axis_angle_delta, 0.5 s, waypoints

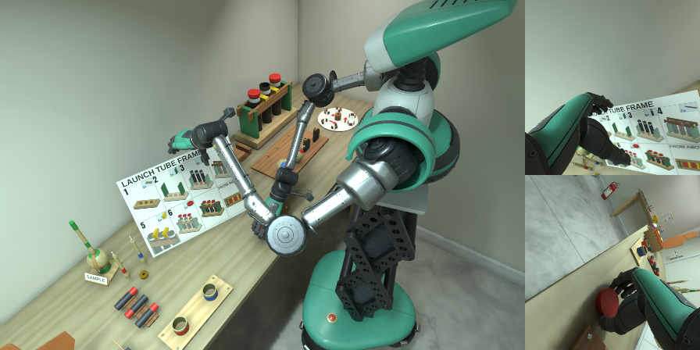R 361 169 17, 30 0 -95, 1 100 0, 52, tips 15 12 125, 21 80 126, 4 79 126, -12 77 122, -27 78 109. L 582 197 352, 19 -15 -97, -96 19 -21, 93, tips 15 7 124, 21 -100 125, 4 -101 125, -12 -101 122, -28 -101 104. Base. Camera 34 875 1057, 30 -65 -70, -93 -36 -6

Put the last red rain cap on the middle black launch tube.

right position: 0.1 -0.1 0.9; rotation: -0.99 0.02 -0.15 0.1; gripper: 3.5; thumb: 0.1 2.1 -0.3; index: 0.0 -1.2 -0.2; middle: 0.1 -0.8 -0.2; ring: 0.0 -0.4 0.0; little: 0.0 -0.4 0.0
left position: 0.0 0.0 0.0; thumb: 0.0 0.0 0.0; index: 0.0 -0.1 0.0; middle: 0.0 -0.1 0.0; ring: 0.0 0.0 0.0; little: 0.0 0.0 0.0
base: 0.0 0.0 0.0
